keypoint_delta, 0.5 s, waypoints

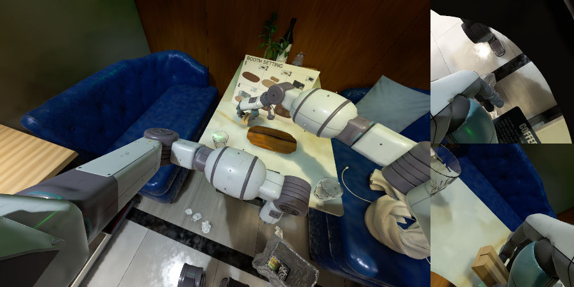R 178 555 625, 10 95 31, -91 -4 41, 32, tips 21 28 153, 30 82 155, 6 80 154. L 220 638 191, 24 74 64, 18 -68 72, 96, tips 22 -2 153, 30 -117 157, 6 -120 154. Base. Camera 1348, 0 79 61, 100 0 0

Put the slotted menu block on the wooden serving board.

R522502494515495486557497498t503526493i500480494m501495498 L459525481552449477564435567t500481500i500513498m500522500 B500500500
